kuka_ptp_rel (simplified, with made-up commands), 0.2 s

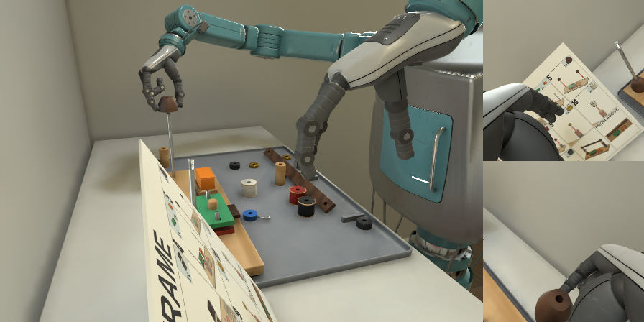R joints 106 44 -81 70 106 -62 12, 654 -211 213, -15 39 -91, 94 35 0, 28, tips 15 16 125, 14 73 125, 6 45 63. L joints 131 70 -93 119 82 -82 50, 502 306 257, 0 0 -100, -100 0 0, 96, tips 15 12 123, 21 -106 124, 4 -106 125. Torso joints 209. Base. Camera 709 595 384, -26 -89 -37, -96 28 -1

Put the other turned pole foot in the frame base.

R: PTP_REL {A1 -1.21, A2 0.26, A3 0.01, A4 0.45, A5 -0.36, A6 1.03, A7 -0.26}
R: GRIP(13.1)
L: PTP_REL {A1 -0.01, A2 -0.06, A3 -0.01, A4 -0.04, A5 -0.01, A6 0.00, A7 0.01}
